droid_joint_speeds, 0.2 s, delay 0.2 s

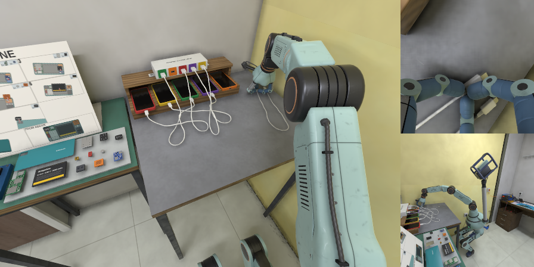R joints 30 37 54 11 55 49, 654 -334 4, 35 -14 -93, 11 -98 19, 7, tips 0 -12 132, 8 5 130, -12 7 133. Torso joints 23. Base. Head -22 47. Camera 95 180 466, 63 -26 -73, -38 -92 0

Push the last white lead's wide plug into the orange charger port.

[0.00, -0.03, 0.06, 0.00, -0.03, -0.01, 1.00, 0.000, 0.024, -0.021, -0.030, -0.017, -0.025, 0.028, -0.016, -0.025, 0.000, 0.000, 0.000, 0.00, 0.00, 0.00]
